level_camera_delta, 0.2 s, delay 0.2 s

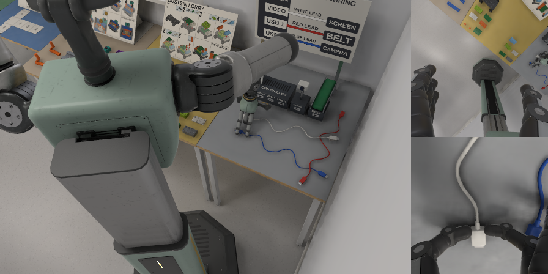R 81 1230 964, -4 100 -2, -35 -4 -94, 16, tips 0 -20 128, 23 99 133, 0 14 129, -23 99 133. L -492 551 994, 0 100 0, 100 0 6, 126, tips 0 76 145, 23 -74 147, 0 -74 147, -23 -74 147. Base. Camera 1938, -8 81 58, 100 10 0

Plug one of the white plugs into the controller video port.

R502460503501516500485t500515492i500489507m500478486r500489507 L500500500500500500500 B500500500
